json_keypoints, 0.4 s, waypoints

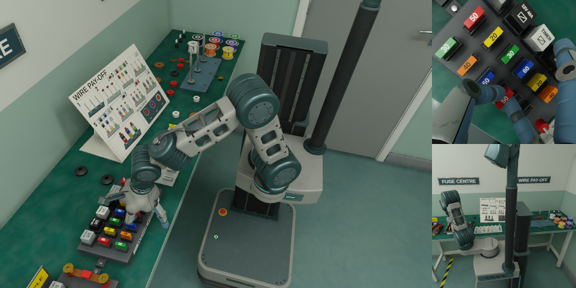R 400 -367 77, -4 -27 -96, -100 1 4, 1, tips 0 -10 155, 98 0 156, 0 10 156, -98 0 156. Base. Camera 839 -46 869, -70 -14 -70, -24 97 5
{"arm": {"points": [404.5, -335.0, 192.9, 410.3, -367.3, 77.0, 389.4, -367.0, 77.8], "thumb": [0.0, -10.3, 155.5], "index": [97.8, 0.0, 156.1], "middle": [0.0, 9.6, 156.2], "ring": [-97.7, 0.0, 156.1]}, "base": [0.0, 0.0, 0.000]}

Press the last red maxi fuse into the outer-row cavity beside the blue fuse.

{"arm": {"points": [404.7, -335.0, 181.0, 410.2, -367.4, 65.1, 390.2, -367.1, 65.8], "thumb": [0.0, 17.6, 134.6], "index": [97.6, 0.0, 156.2], "middle": [0.0, -33.3, 115.3], "ring": [-97.5, 0.0, 156.3]}}
